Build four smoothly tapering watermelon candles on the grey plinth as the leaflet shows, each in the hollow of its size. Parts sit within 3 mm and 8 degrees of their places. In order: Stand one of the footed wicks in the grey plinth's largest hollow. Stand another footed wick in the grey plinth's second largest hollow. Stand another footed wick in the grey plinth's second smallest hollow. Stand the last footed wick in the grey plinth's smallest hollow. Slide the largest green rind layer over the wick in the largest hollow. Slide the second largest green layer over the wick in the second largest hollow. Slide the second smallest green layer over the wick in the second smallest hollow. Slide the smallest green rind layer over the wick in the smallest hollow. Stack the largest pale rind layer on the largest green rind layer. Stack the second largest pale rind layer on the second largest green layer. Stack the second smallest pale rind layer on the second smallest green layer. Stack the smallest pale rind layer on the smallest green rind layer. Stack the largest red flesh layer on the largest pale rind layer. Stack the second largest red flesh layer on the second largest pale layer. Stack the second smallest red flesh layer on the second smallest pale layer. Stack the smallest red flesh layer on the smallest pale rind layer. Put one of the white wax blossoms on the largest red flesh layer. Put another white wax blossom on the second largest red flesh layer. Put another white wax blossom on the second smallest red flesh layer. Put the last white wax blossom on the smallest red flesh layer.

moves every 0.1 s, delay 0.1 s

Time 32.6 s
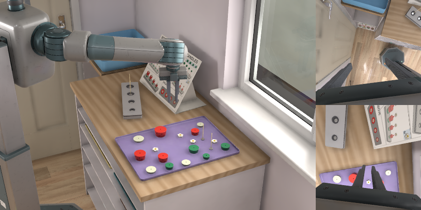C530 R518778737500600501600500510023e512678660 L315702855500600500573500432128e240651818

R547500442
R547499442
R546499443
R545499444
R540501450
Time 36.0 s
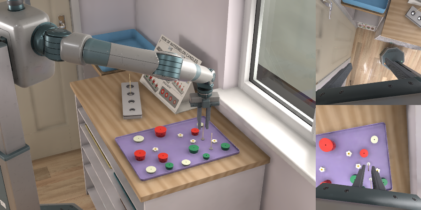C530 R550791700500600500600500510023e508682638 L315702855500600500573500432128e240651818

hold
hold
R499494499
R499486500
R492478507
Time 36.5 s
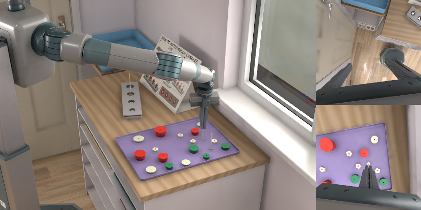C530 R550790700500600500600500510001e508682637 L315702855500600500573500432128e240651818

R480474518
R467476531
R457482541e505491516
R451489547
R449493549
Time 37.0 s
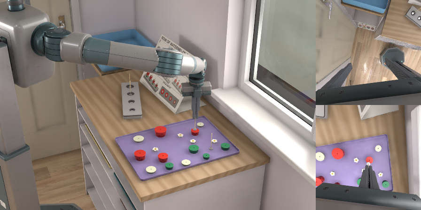C530 R540782710500600500600500510001e508679638 L315702855500600500573500432128e240651818

R449495548
R448495548
R448495548e506499540
R448495548
R449495549
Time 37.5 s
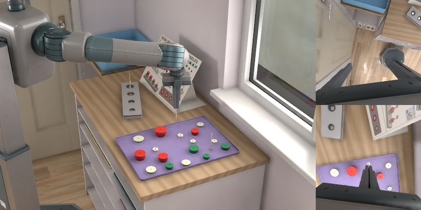C530 R518780730500600500600500510001e511678650 L315702855500600500573500432128e240651818

R449496549
R449496549
R449496548
R449495548e496502556
R449495548e493502559
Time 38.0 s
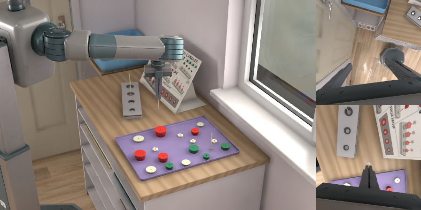C530 R497778750500600500600500510001e511679670 L315702855500600500573500432128e240651818

R449494548e491500558
R448495548
R450496547
R452496545
R458498539
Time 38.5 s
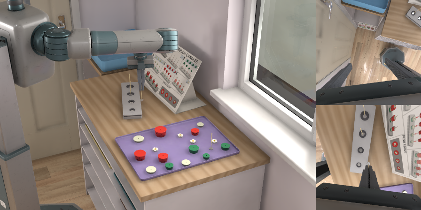C530 R475777771500600500600500510001e507680694 L315702855500600500573500432128e240651818

R466500531
R476504522
R486506513
R492507506
R497506502
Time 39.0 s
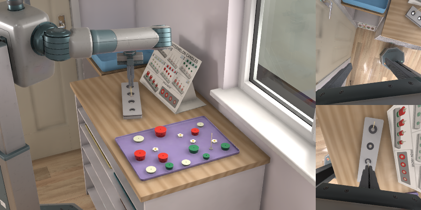C530 R463778782500600500600500510001e501683709 L315702855500600500573500432128e240651818

hold
hold
R500500498
hold
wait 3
R500499498
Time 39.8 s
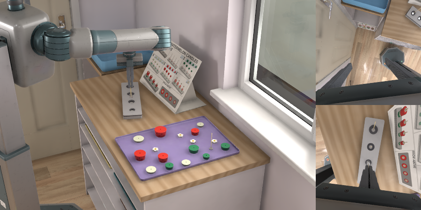C530 R463779782500600500600500510001e500684710 L315702855500600500573500432128e240651818

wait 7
R500504498
R500509498
R500513498e497505505
R500515499e497508504
R500514499e497507504
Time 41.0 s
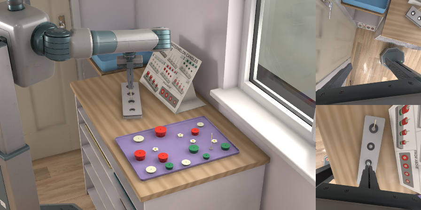C530 R463782782500600500600500510001e500685710 L315702855500600500573500432128e240651818

R501514499
R501511498
R500508498
R500504499
R500502499
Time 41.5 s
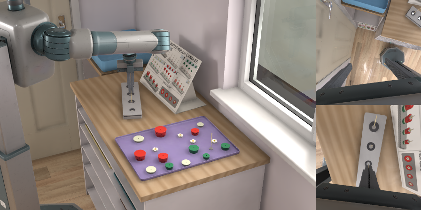C530 R463788782500600500600500510001e499688711 L315702855500600500573500432128e240651818

hold
hold
R500500499500500500522
hold
hold
hold
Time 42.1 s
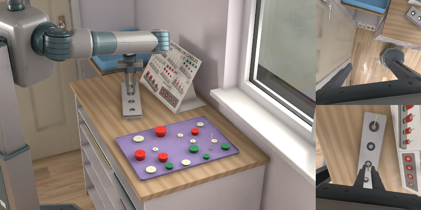C530 R463788782500600500600500510024e499688711 L315702855500600500573500432128e240651818

R500494498
R500486498
R505477493
R514471483
R526473470
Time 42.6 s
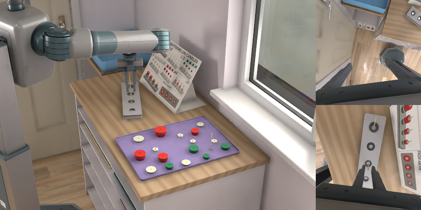C530 R463785782500600500600500510023e500686711 L315702855500600500573500432128e240651818

R536482458
R542491451
R545497447500500500500e517492443
R546499447e514492443
R547499447e511493443
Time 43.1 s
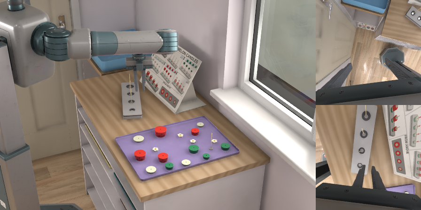C530 R478778767500600501600500510023e508681692 L315702855500600500573500432128e240651818

R547499447e508495443
R547500446e505496444
R546500446e503494443
R546500446e500495446 Le502498501
R546500446e498496449
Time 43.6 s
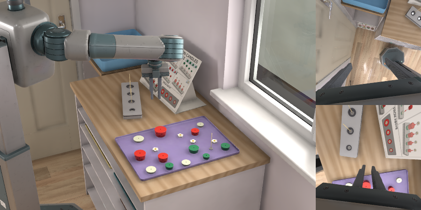C530 R499778743500600501600500510023e512678662 L315702855500600500573500432128e240651818

R547499447e496496451
R547499446e494497452
R547500447e493496456
R546500447
R547500447
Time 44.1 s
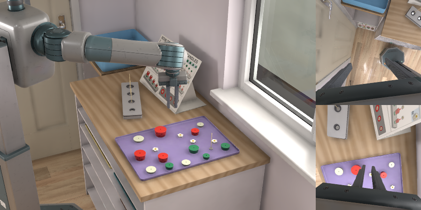C530 R517778724500600501600500510023e510676646 L315702855500600500573500432128e240651818

R547499446
R547499446
R546499446
R546500447
R545500449
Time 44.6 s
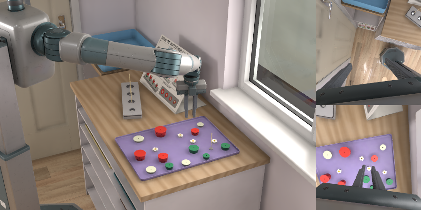C530 R537778702499600501600501510023e506676630 L315702855500600500573500432128e240651818

R543500450e496499488
R538501456
R530503465
R520506477
R512508486
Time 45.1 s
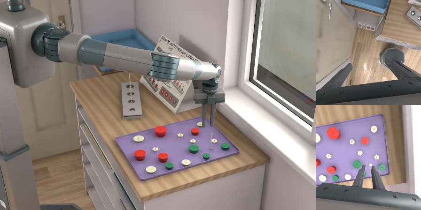C530 R555779684499600500600501510023e504676624 L315702855500600500573500432128e240651818

R506507492
R503506496
hold
hold
hold
